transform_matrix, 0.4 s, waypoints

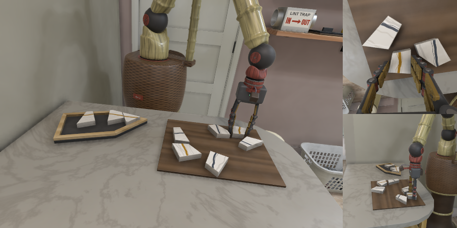R 321 542 38, 0 0 -100, 19 -98 0, 54. Base. Camera 1044 516 432, -82 -30 -48, -39 92 9
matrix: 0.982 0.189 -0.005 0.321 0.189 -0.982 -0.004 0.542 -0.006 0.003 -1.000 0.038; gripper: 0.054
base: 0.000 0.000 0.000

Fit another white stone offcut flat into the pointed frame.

matrix: 0.982 0.188 -0.005 0.321 0.188 -0.982 -0.005 0.541 -0.006 0.004 -1.000 0.066; gripper: 0.048
